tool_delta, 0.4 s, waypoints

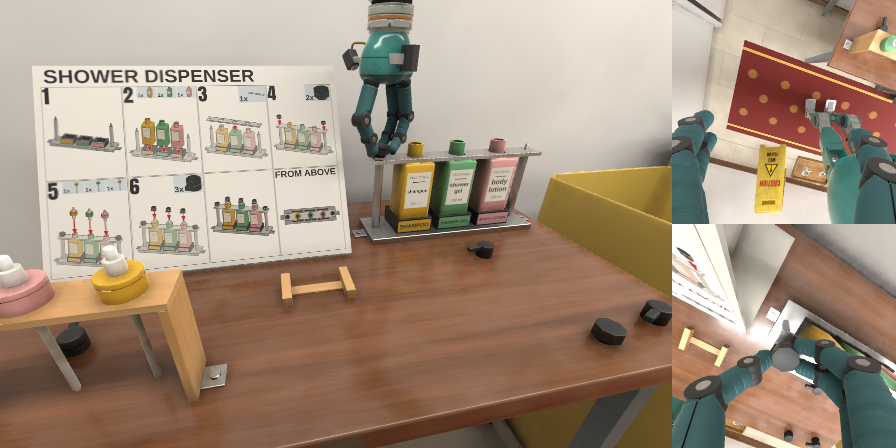R 69 107 479, -1 100 0, 72 1 70, 18, tips 0 -18 145, 12 17 146, -12 17 146. L -445 -88 -54, 0 100 0, 89 0 45, 126, tips 0 75 145, 12 -74 147, -12 -74 147. Base. Head -27 27. Camera 264, 0 45 89, 100 0 0

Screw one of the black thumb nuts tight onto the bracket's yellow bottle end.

R501501500499500612485t500517493i500487496m500488496 L500500500 B500500500
